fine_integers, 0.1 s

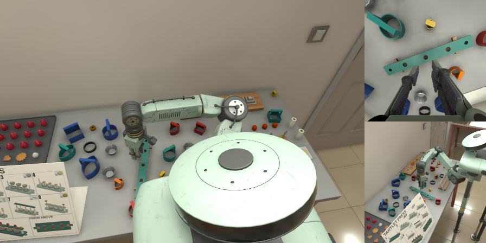R 530 197 103, 0 2 -100, -86 51 1, 30. Base. Camera -55 132 969, 64 -13 -76, -18 -98 1
53013,19744,10284,-15428,27238,232,2978,0,0,0

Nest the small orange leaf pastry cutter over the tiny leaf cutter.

49757,24223,9942,-14651,27680,192,2979,-22,-12,0
